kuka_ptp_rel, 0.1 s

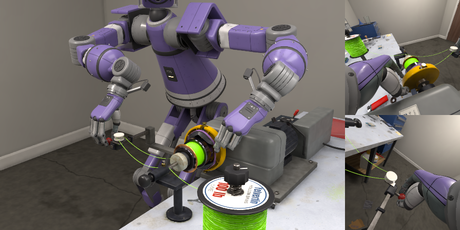R joints 113 -8 -94 75 -134 82 -92, 544 175 73, 0 0 -100, 100 0 0, 16, tips 15 31 124, 21 62 125, 4 62 125, -12 58 122. L joints 73 92 -53 73 134 -54 -27, 464 528 123, 0 -42 -91, -100 0 0, 17, tips 15 -25 124, 15 -69 125, 6 -44 74, -10 -40 66. Torso joints 360. Camera 1258 1021 522, -73 -61 -32, -64 77 -1

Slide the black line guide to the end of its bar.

R: PTP_REL {A1 0.03, A2 -0.01, A3 0.02, A4 0.06, A5 0.02, A6 0.06, A7 0.03}
R: GRIP(1.8)
R: SET_thumb({thumb_x -0.6, thumb_y -7.0, thumb_z 2.7})
R: SET_index({index_x 0.1, index_y 3.2, index_z 1.2})
R: SET_middle({middle_x -0.1, middle_y 1.5, middle_z 0.8})
L: PTP_REL {A1 -0.07, A2 0.18, A3 -0.10, A4 0.15, A5 0.22, A6 0.10, A7 -0.11}
L: GRIP(11.7)
L: SET_thumb({thumb_x -0.1, thumb_y -2.6, thumb_z 0.0})
L: SET_index({index_x 0.1, index_y 2.2, index_z 0.0})
